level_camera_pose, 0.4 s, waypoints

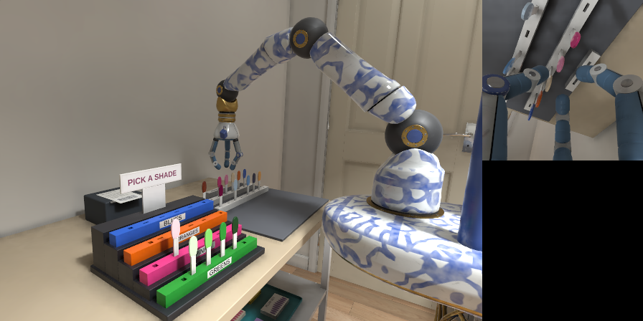R -48 196 986, 0 100 -1, -84 0 55, 36, tips 0 -26 147, 22 13 146, -22 13 146. Base. Camera 325, 0 18 98, 100 -3 0
R488549496500600499416500555036t500500500i500500500m500500500 B500500500

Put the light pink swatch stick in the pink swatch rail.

R488551496499600500416499555035t500500499i500500499m501501500
